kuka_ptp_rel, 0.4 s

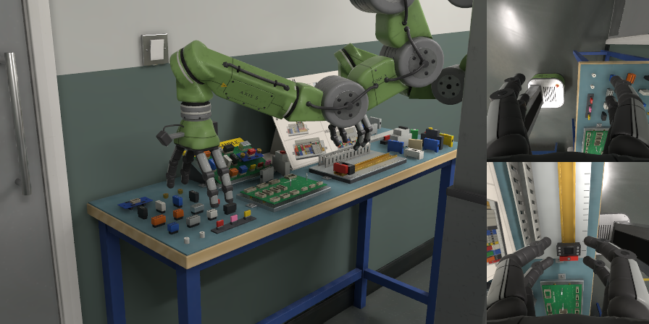R joints -8 -40 74 70 125 134 -42, 398 -167 107, 0 -9 -100, -100 1 0, 50, tips 18 -33 147, 18 33 147, -18 33 147, -18 -33 146. L joints 58 -26 77 62 120 147 -120, 278 523 161, 0 -1 -100, 100 -4 0, 126, tips 18 74 147, 18 -74 147, -18 -74 147, -18 74 147. Torso joints 825. Base. Camera -560 1193 545, 69 -66 -29, -69 -72 -1

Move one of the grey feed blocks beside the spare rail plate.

R: PTP_REL {A1 -0.32, A2 -0.11, A3 0.09, A4 0.09, A5 -0.18, A6 0.12, A7 0.21}
R: GRIP(49.9)
L: PTP_REL {A1 0.23, A2 0.35, A3 -0.22, A4 -0.25, A5 0.18, A6 -0.12, A7 -0.10}
SET_base({forward 12.0, left -67.3, turn_left -0.01})
